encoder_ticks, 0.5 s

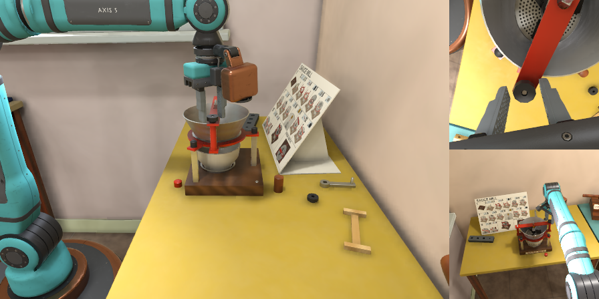R joints 59 -2 93 0 89 54, 353 -495 225, 0 0 -100, 92 -40 0, 40. Base. Camera -187 -900 455, 74 51 -43, 56 -83 -2
2725,2024,3109,2048,3060,2660,40,0,0,2048

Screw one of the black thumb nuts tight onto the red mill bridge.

2726,2024,3109,2051,3059,2455,31,0,0,2048
